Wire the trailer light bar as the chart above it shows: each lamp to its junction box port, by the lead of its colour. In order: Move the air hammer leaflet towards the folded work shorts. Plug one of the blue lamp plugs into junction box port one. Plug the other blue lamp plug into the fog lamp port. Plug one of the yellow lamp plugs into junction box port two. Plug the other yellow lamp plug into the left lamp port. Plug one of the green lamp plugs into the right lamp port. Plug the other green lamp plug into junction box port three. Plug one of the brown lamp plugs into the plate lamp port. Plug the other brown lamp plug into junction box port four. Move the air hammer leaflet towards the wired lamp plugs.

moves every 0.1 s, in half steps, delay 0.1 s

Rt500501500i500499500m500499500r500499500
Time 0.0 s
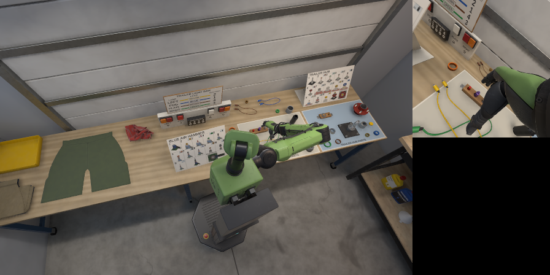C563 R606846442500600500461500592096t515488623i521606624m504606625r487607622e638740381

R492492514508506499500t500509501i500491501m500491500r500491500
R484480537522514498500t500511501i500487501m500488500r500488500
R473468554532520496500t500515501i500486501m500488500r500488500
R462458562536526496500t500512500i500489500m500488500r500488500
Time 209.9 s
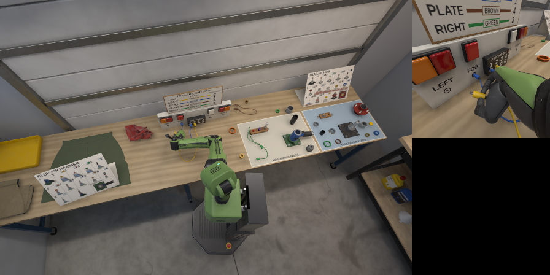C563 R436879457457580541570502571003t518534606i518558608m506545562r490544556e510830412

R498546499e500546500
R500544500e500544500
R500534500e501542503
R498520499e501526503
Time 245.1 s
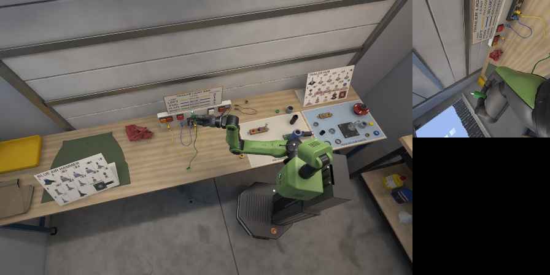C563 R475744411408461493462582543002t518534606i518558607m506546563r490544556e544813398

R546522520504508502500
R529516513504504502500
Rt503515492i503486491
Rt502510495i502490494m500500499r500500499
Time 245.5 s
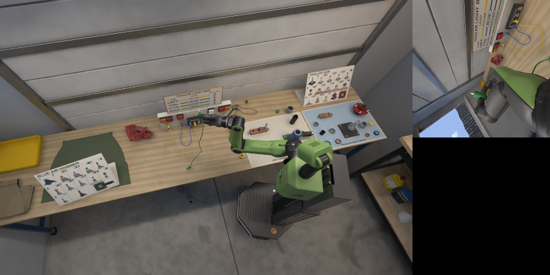C563 R484748415408460496463580547002t518534606i518558607m506546563r490544556e547819402

Rt502506497i501493496
hold
hold
R516520509501504498500m500500501r500500501
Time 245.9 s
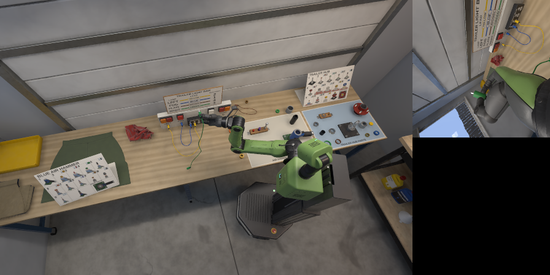C563 R484748415408460496463580547003t519534606i518558607m506546562r490544555e548819402

R533544519504506495500
R544562530508510492500
R547570538510512491500t500508497
R545580542514512489500t500507497
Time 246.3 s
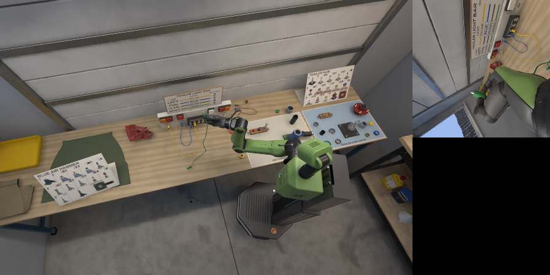C563 R490756419407463499467580551003t519534606i518558607m506546563r490544556e552826406

R543586541515512487500
R540588537514512484500
R542590534514510482500t501508497i502492496
R540592533514510478500t501507497i501493496
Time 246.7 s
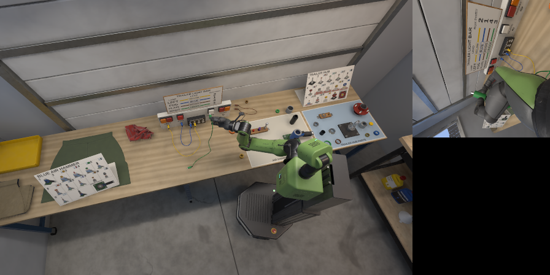C563 R499774427404472504480577561003t519534606i518558607m506546563r490544556e565839416

R539592535515510476500
R537592536514510473500
R536594538514508473500
R534592537513508471500
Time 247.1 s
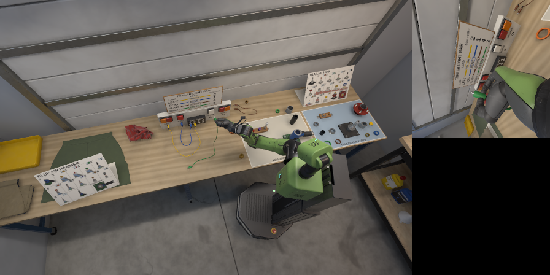C563 R507794435401487508497571570003t519534606i518558607m506546563r490544556e583849425

R533592539512508468500
R532590541510510467500t501508496i502492496
R532592542507510468500t501507497
R530590542506510467500i501493496
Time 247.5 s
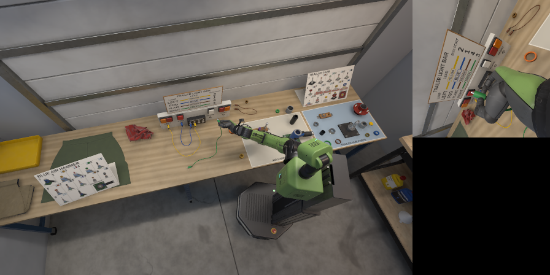C563 R515817444402511515519562576003t519534606i519558607m506546563r490544556e600852433

R529590543503510469500
R528590545501512468500t501508496i501492495
R527590547500512470500t500507497i501493496
R525588548498514471500
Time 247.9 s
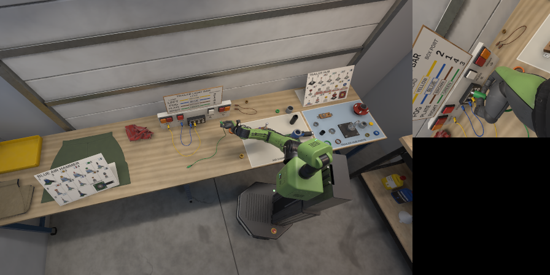C563 R522837454408532523538554575003t519534606i518558607m506546563r490544556e611852437

R525586553495516472500
R522586554494518473500t501508496i502492496
R522586554492520474500t501510495i502490495
R521584555489522475500t501508496i502492496
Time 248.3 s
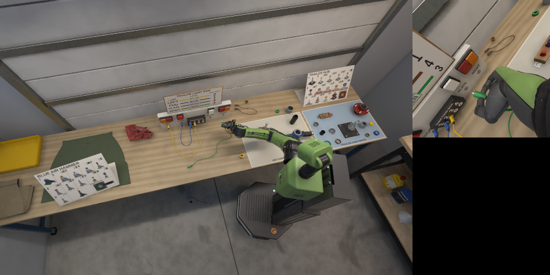C563 R527856465420550532556547568003t518534606i519558607m506546563r490544556e616852437

R518582558488524477500t501510496i501490495
R515580561486528476500t501512494i502488493
R515576561486530478500t502514493i503487492
R512564553485528480500t502515492i503486492
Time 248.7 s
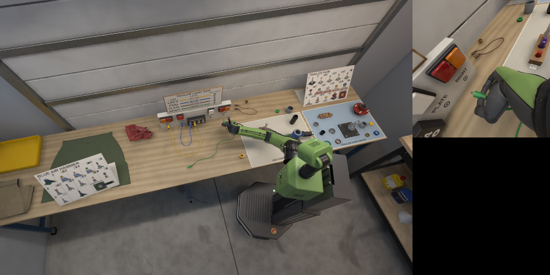C563 R531875478436566540575542551003t518534606i518558607m506546563r490544556e613853436

R510550546486526483500t502517491i503484490
R506536536486524487500
R506526527488520488500t502518491i503483490
R505516518491516491500
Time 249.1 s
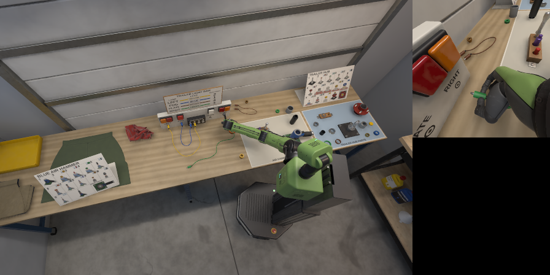C563 R533885487451576542586537534003t518534606i519558607m506546563r490544556e603851435

R504512511492512492500t502514493i501486492
R502506505495508496500t502509496i501490495m500500499r500500499
Rt502508497i500492496
Ri499491495
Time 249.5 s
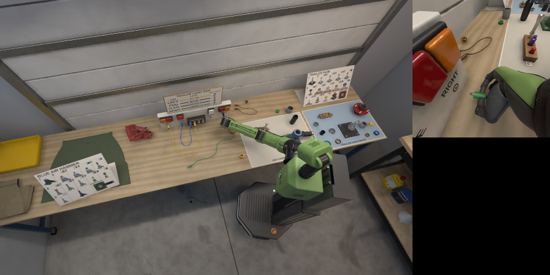C563 R534888490459581542591534523003t518534606i521558608m506546562r490544555e597849435

hold
hold
hold
hold
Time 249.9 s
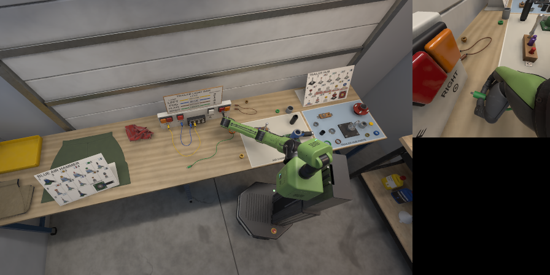C563 R534888490459581542591534523003t518533607i518557608m506546562r490544555e597849435

hold
hold
hold
R499502506
R498504514502500501500
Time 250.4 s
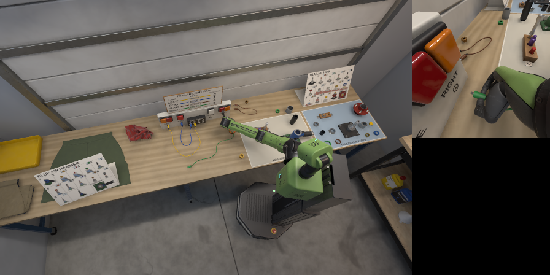C563 R534888490459581542591534523003t518533607i518557608m506546562r490544555e597849435

R496502524
R494500528
R492498527
R495500522500500500500
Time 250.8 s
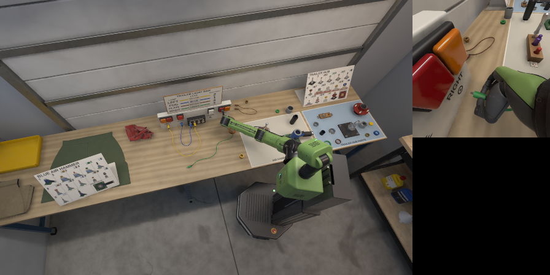C563 R534888493458581542591535523003t518533607i518557608m506546562r490544555e596847436

R496500520
R497500516
R496498514
R497498512
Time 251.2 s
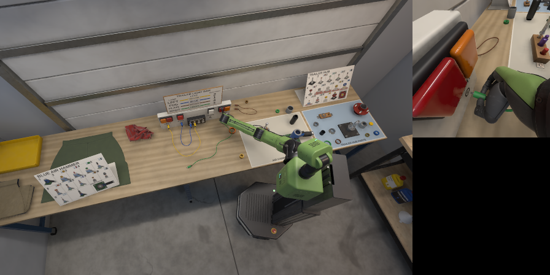C563 R533888499458581542591535523003t518533607i518557608m506546562r490544555e593845437

R498498510500500500500
R499498508t501509495i502492496m500500501r500500501
R498496510
R495496511501500503500t502511495i502490495
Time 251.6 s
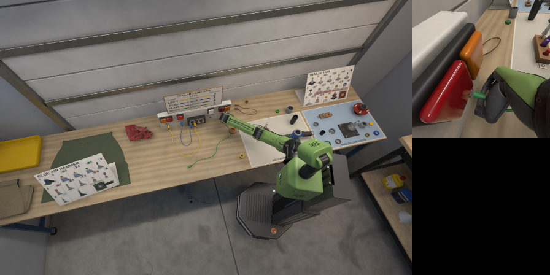C563 R532888500458581542591535523003t518533607i519557608m506546562r490544555e592844438

R494496515t502513494i502488493
R492496518t502514493i502487492
R491494520t503515492i501484490
R489492519501500503500t505516492i500482488
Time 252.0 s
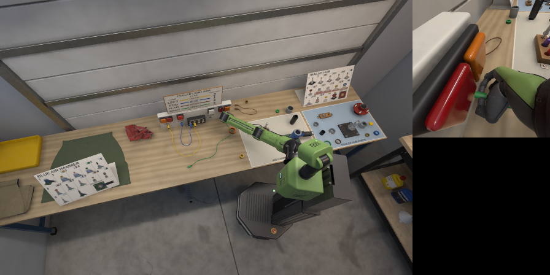C563 R532888502458580542590536523002t516535605i522559608m506546563r490544556e591843438

hold
hold
hold
hold
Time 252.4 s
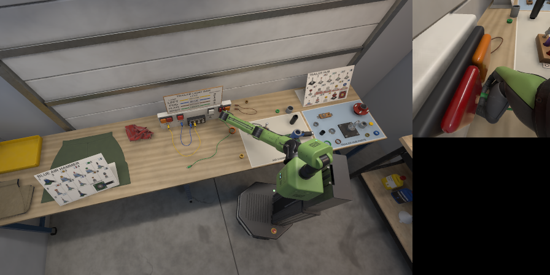C563 R531887503457580542590537523002t516535605i518559608m506546563r490544556e590842438

hold
R496498509501502503500
R495500511500504504500
R494500513
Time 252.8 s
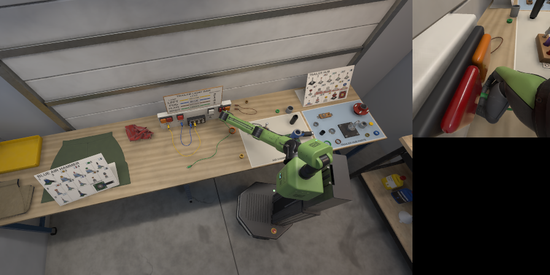C563 R531888503457580542590537522002t516535605i518559608m506546563r490544556e590842438

R495500515
R495498517501500503500
R495498517t504517491i504482489
hold
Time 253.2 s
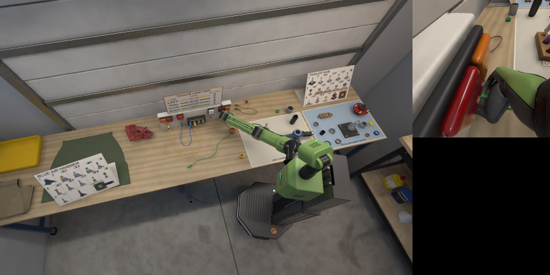C563 R531888504457579543590538521002t515535605i518559608m506546563r490544556e590842438

hold
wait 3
R498502510
R498504504500500500500t504512494i503486492
R501504503t501504498i501495498
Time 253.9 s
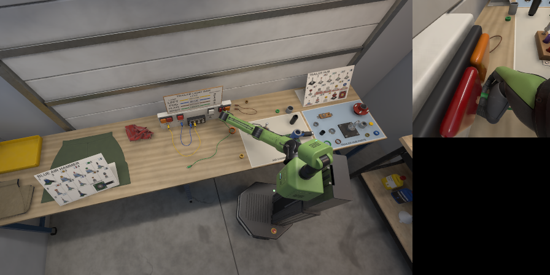C563 R531888504456578544590539521002t515535604i518558608m506546563r490544556e590842438

Rt499500500i500501500
Rt499498501i500502500
Rt500497500i500503500
Rt500495500i500503500
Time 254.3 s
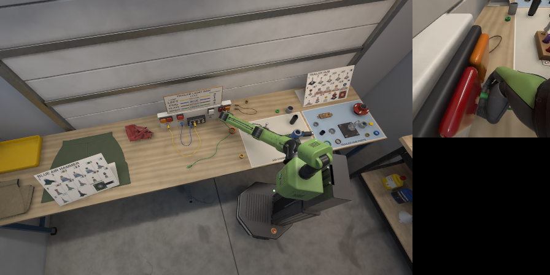C563 R531888504456579544590539520005t514534605i518561608m506546563r490544556e590842438

R499502502t501491501i499508500m500499505r500498504
Rt502491501m500498507r500497506
Rt502494501m500498507r500497507
Rt502499501m500500506r500499505
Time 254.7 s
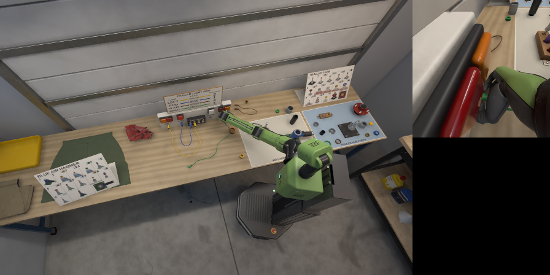C563 R531888504457579544590538520017t515524606i517568608m506544568r490541560e590842438

R501498498m500500506r500500504
R508490492502500496500t501502500m500500505
R515480485501500494500m499501504r500500502
R517474477502498495500m500500502
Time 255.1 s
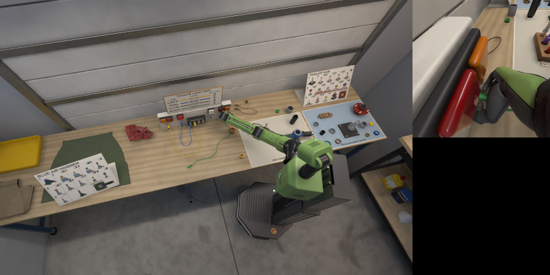C563 R532887503458579544591537521017t517525606i517569608m506543574r490541565e591842438

R517474472504494495500m499500500
R515480472508490497500m500500499
R514486473509488500500
R512492473509488500500
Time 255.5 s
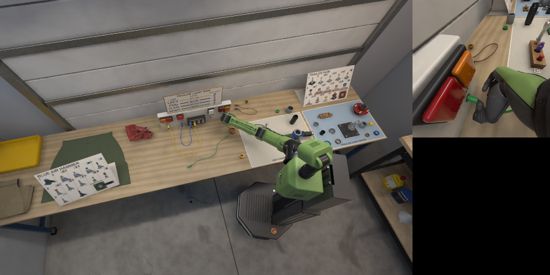C563 R535882497458578545590533527016t517525606i517569608m506544574r490541566e597845439

R511492474508488501500
R509494475506488501500
R507494479506488501500
R504496482504490502500
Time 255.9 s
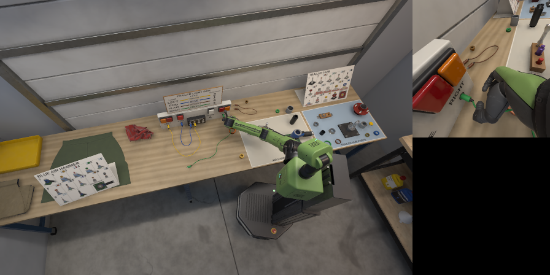C563 R537880492453576545587532536016t517525606i517569608m506544574r490541566e605849438

R504498486504492502500
R502500490
hold
hold
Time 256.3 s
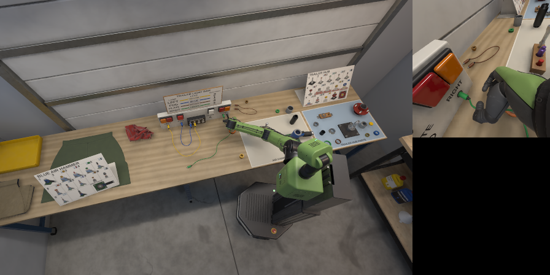C563 R538880490450574545585532541016t517525606i517569608m506544574r490541566e609850438

hold
hold
R501494492502492496500
R505488485503482493500
R506484476506474492500
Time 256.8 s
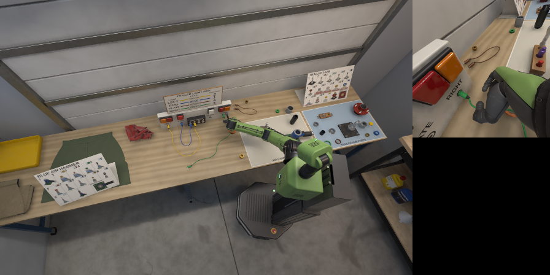C563 R538879488450575543584530545016t517525606i517569608m506544574r490541566e609850438

R507482470507470490500
R510480463507464488500
R512480457508460486500
R512480453509460484500
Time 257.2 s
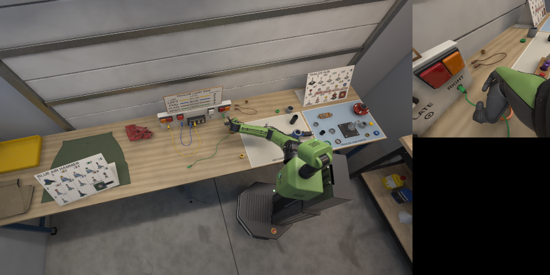C563 R540875481447577535573521565016t517525606i517569608m506544574r490541566e616850439

R512480453508462486500
R512484457507466488500
R510488463505472489500
R506492476503484493500
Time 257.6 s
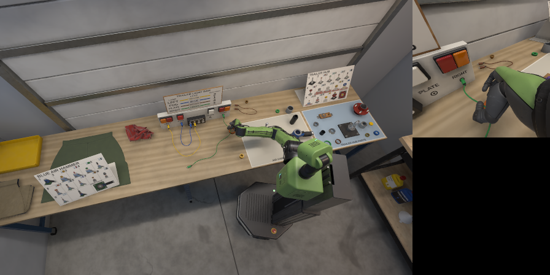C563 R543871472446580526555510583016t517525606i517569608m506544574r490541566e625849441

hold
hold
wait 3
R498500499
hold
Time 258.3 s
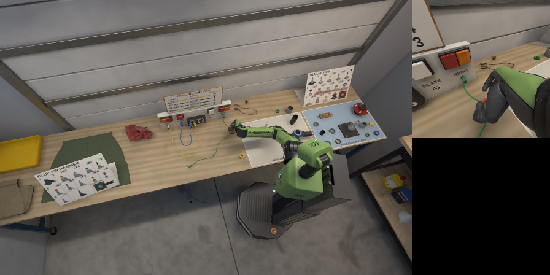C563 R543871470447581524552508585016t517525606i517569608m506544574r490541566e627849441

hold
hold
B501500503
B502500513
B505500527
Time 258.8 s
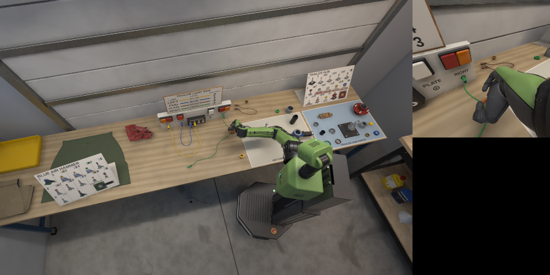C563 R543871469447581524551509585016t517525606i517569608m506544574r490541566e626849441

B508500542
R496502498 B511500554
B512501565
R497500498500500500500 B513501572
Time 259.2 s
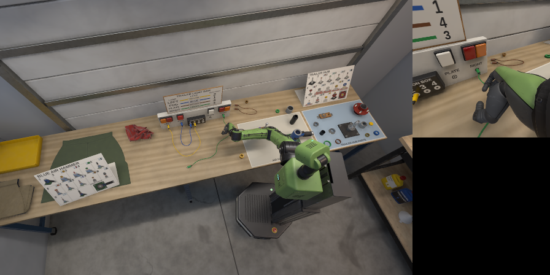C563 R526871459445581518542509590016t517525606i517569608m506544574r490541566e612849440

B514501575
B515501576
B515501575
B513501571
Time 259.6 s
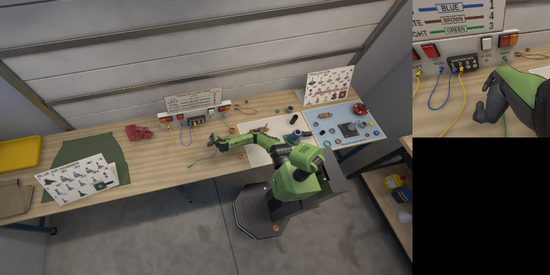C563 R500871437442581507524509597016t517525606i517569608m506544574r490541566e584849432

B512501563
R503498500 B510501553
B508500541
B505500527
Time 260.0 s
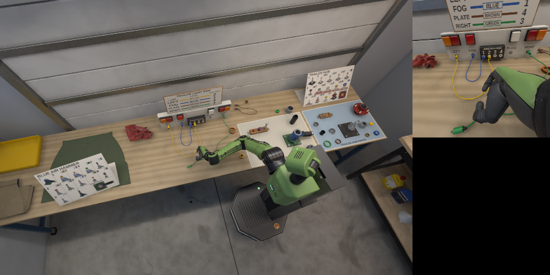C563 R475871405442581494503509600016t517525606i517569608m506544574r490541566e562849422

R503500500 B503500513
R504500502
hold
hold
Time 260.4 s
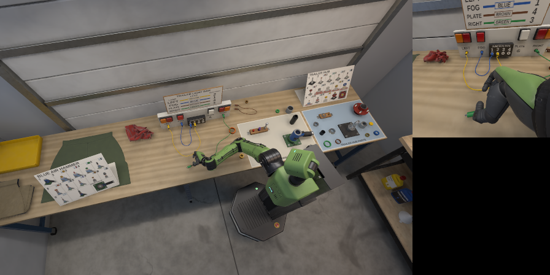C563 R471871397443581492498509600016t517525606i517569608m506544574r490541566e556849418

hold
R498514501505488497500
R496530505509476496500
R497540507514466496500
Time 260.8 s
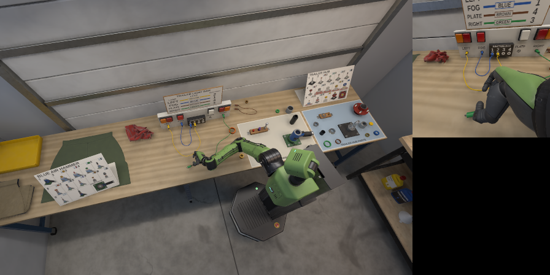C563 R471871397443581491497508600016t517525606i517569608m506544574r490541566e557849419

R499544506516462494500
R501542504513464494500
R502538503511468495500
R504532502509472496500
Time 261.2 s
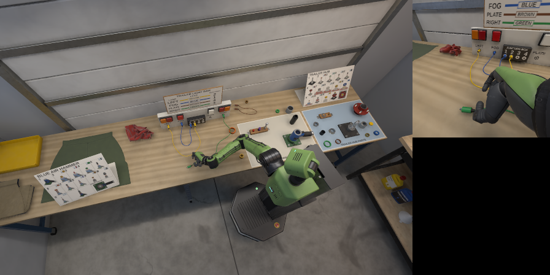C563 R471881399450585486470498595016t517525606i517569608m506544574r490541566e563847424

R506524501508478497500
hold
R502504499502496499500
hold
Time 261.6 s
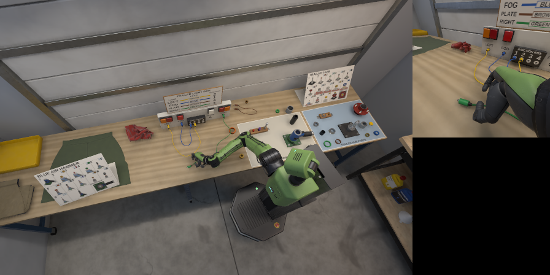C563 R472886399454587483456494589016t517525606i517569608m506544574r490541566e566845427

hold
hold
R487500492497502499500
R473500482496504498500
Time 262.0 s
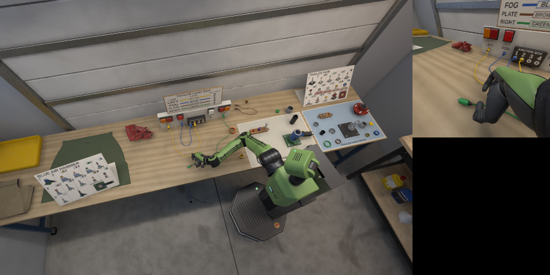C563 R472886399455587483455494589016t517525606i517569608m506544574r490541566e566845427

R466508477493504497500
R467518479492504496500
R476526485491504497500
R486532490492504498500
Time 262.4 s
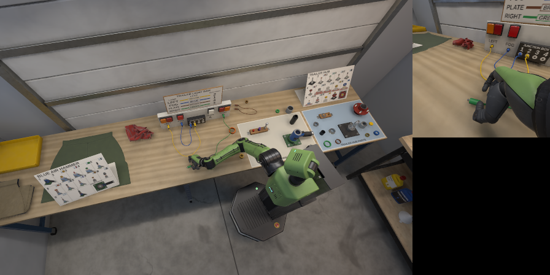C563 R465889395456588480458500591016t517525606i517569608m506544574r490541566e562851419

R494532494493502497500
R496530498496500498500
R500524500497500499500
R500518500497500499500
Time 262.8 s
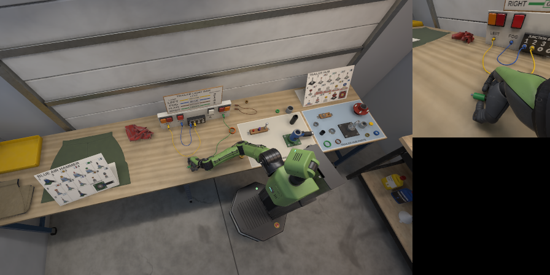C563 R463896394457587477459504591016t517525606i517569608m506544574r490541566e562854414

R500510500
R500504500
hold
Rt500504500i500496500
R499504498t500505500
